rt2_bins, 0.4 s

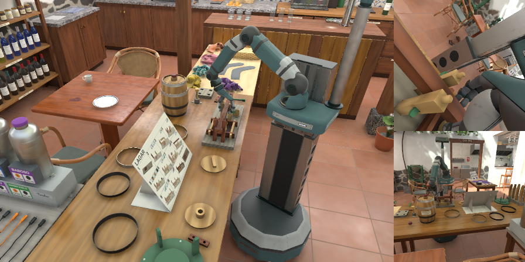R 67 -400 124, 28 6 -96, -38 92 -6, 41, tips 15 18 124, 21 74 125, 4 75 125. Base. Camera 1381 438 1049, -64 -52 -57, -63 78 0

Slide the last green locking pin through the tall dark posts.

0 128 128 151 128 128 128 148 128 128 128 128 128 128 128 128 128 128 128 128
